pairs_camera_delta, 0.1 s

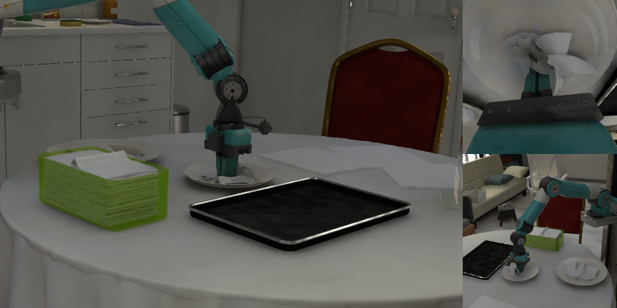R -10 42 1695, -4 97 23, 71 19 -68, 2. Camera 1193, 4 -97 -22

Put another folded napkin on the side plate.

position x=+0 y=+2 z=+0 grip=+37
